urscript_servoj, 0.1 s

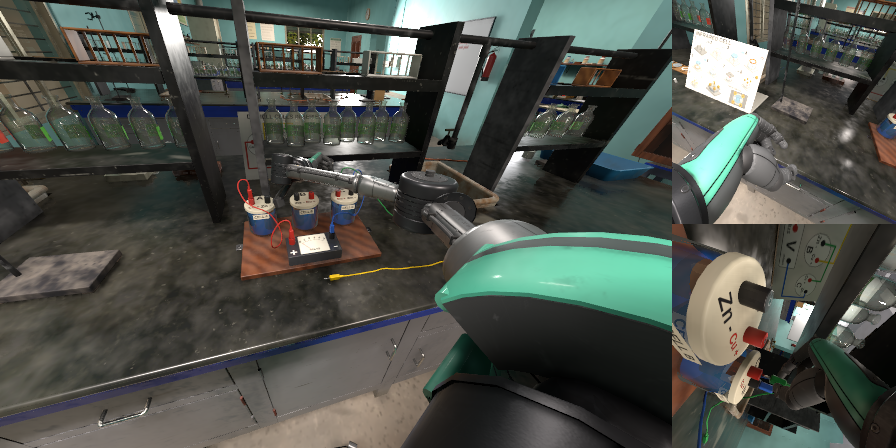R joints 81 45 -81 70 10 -98 22, 585 -503 169, -39 -83 -40, 90 -43 1, 2, tips 16 34 124, 16 56 126, 7 45 63, -10 43 56, -22 41 51. L joints 4 42 31 128 73 -83 46, 432 297 222, 18 -69 -70, -97 -25 0, 16, tips 15 -25 124, 15 -69 126, 6 -44 74, -10 -40 66, -22 -39 60. Torso joints 289. Base. Head -41 33. Camera 102 -58 480, 59 -55 -59, -65 -76 5
servoj([1.4205, 0.7899, -1.4100, 1.2154, 0.1802, -1.7189, 0.3774]) # right
rq_move(251) # right
set_thumb([0.016, 0.034, 0.124]) # right
set_index([0.016, 0.056, 0.126]) # right
set_middle([0.007, 0.045, 0.063]) # right
set_ring([-0.010, 0.043, 0.056]) # right
set_little([-0.022, 0.041, 0.051]) # right
servoj([0.0670, 0.7295, 0.5481, 2.2366, 1.2797, -1.4452, 0.7964]) # left
rq_move(213) # left
set_thumb([0.015, -0.025, 0.124]) # left
set_index([0.015, -0.069, 0.126]) # left
set_middle([0.006, -0.044, 0.074]) # left
set_ring([-0.010, -0.040, 0.066]) # left
set_little([-0.022, -0.039, 0.060]) # left
set_torso([0.289])
set_base([0.000, 0.000, 0.0000])
set_head([-0.7147, 0.5769])

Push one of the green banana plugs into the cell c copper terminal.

rq_move(254) # right
set_thumb([0.017, 0.040, 0.122]) # right
set_index([0.017, 0.048, 0.123]) # right
set_ring([-0.011, 0.043, 0.056]) # right
set_little([-0.022, 0.041, 0.052]) # right
set_thumb([0.016, -0.025, 0.124]) # left
set_index([0.016, -0.068, 0.126]) # left
set_ring([-0.010, -0.041, 0.066]) # left
set_little([-0.022, -0.039, 0.059]) # left
set_base([0.000, 0.000, -0.0001])
set_head([-0.7135, 0.5768])
